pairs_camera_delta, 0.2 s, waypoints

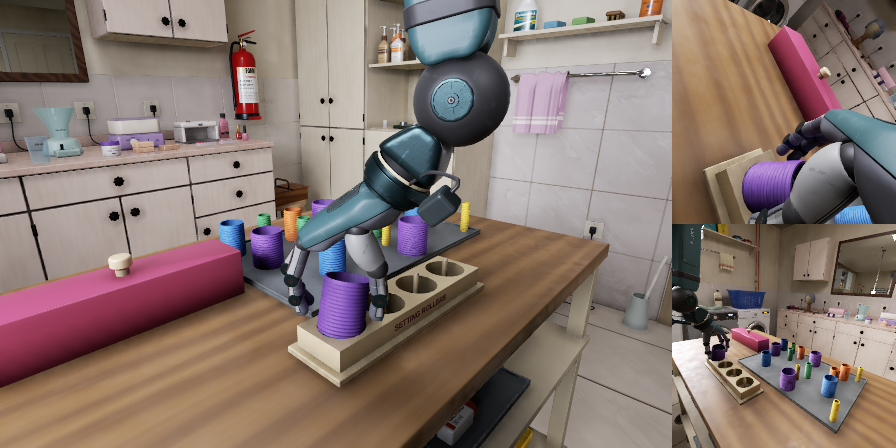R 3 86 431, 6 92 39, -95 -6 30, 65, tips 15 6 125, 24 87 126, 6 87 125. Camera 274, -2 -95 -30

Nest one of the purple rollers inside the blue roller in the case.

position x=+2 y=-3 z=+1 rotation rx=-2.1 ry=+4.0 rz=+2.5 grip=+2 thumb thumb_x=+0 thumb_y=-1 thumb_z=+0 index index_x=+0 index_y=+1 index_z=+0 middle middle_x=+0 middle_y=+1 middle_z=+0
